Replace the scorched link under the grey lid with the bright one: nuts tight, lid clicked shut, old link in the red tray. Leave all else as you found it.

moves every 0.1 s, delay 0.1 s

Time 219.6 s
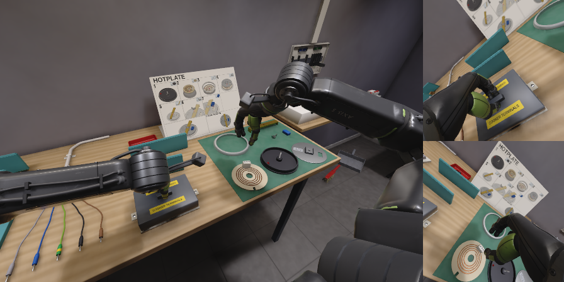C535 R526576362500600500455500589036t515522624i523572625m506572625r490540566l478540559e604550311 L464603330500600502542501409009t515465624i524441625m505442625r490457556l478459551e407544270 E468536

L499512498
L499515498
L499517498t502481493i498509497m500509497
L499517498
hold
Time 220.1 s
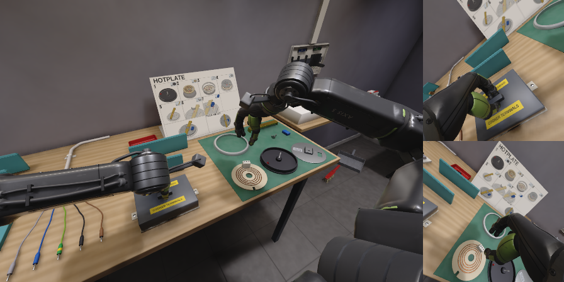C535 R526576362500600500455500589036t515522624i523572625m506572625r490540566l478540559e604550312 L464604331500600503542502409009t515465623i523441625m506442624r490457556l478459551e406545270 E468536

hold
L499511499
L499505499
L499502499
L499499498
L499497498
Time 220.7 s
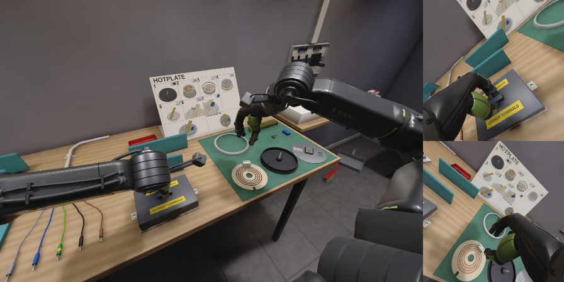C535 R526576362500600500455500589036t515522624i523572625m506572625r490540566l478540559e604550311 L464604331500600501542501409009t515465623i523441625m506442625r490457556l478459551e407544270 E468536

L499497498
L499497499
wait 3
L499496498
L499495498
hold
